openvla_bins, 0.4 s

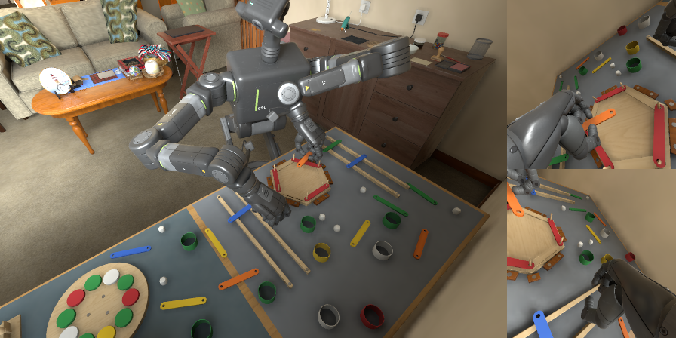R 45 133 686, 0 67 75, 95 22 -20, 13, tips 17 27 106, 17 66 108, 7 44 74, -10 40 66, -21 39 59. L 181 -37 815, 3 71 70, -75 -45 49, 4, tips 17 -33 106, 18 -59 108, 6 -45 64, -10 -41 58, -22 -41 52. Base. Camera 637, -3 -71 -70

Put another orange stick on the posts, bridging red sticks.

105 161 102 126 171 170 34 128 128 128 128 128 128 128 128 128 128 128 128 128 128 128 83 114 147 130 154 154 0 128 128 128 128 128 128 128 128 128 128 128 128 128 128 128 128 128 128
